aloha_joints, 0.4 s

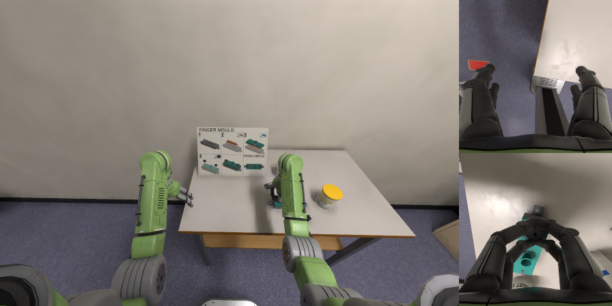R joints 5 14 26 74 116 152 96, 552 -236 58, 0 0 -100, 96 27 0, 0, tips 19 -6 145, 18 4 145, -18 6 144, -18 -6 144. L joints 8 -24 86 54 111 158 -158, 467 251 138, 0 0 -100, 16 -99 0, 126, tips 18 74 147, 18 -74 147, -18 -74 147, -18 74 147. Torso joints 750. Base. Camera 118 1 753, 74 1 -67, 2 -100 0
[0.137, -0.411, 1.509, 0.935, 1.938, 2.759, -2.751, 1.00, 0.018, 0.074, 0.147, 0.018, -0.074, 0.147, -0.018, -0.074, 0.147, -0.018, 0.074, 0.147, 0.082, 0.252, 0.451, 1.291, 2.032, 2.656, 1.673, 0.00, 0.019, -0.006, 0.145, 0.018, 0.004, 0.145, -0.018, 0.006, 0.144, -0.018, -0.006, 0.144, 0.750, 0.000, 0.000, 0.000]

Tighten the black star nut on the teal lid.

[0.138, -0.412, 1.510, 0.936, 1.939, 2.758, -2.751, 1.00, 0.018, 0.074, 0.147, 0.018, -0.074, 0.147, -0.018, -0.074, 0.147, -0.018, 0.074, 0.147, 0.083, 0.315, 0.311, 1.397, 1.975, 2.721, 2.380, 0.00, 0.019, 0.017, 0.132, 0.018, -0.026, 0.124, -0.018, -0.023, 0.125, -0.018, 0.022, 0.125, 0.750, 0.000, 0.000, 0.000]
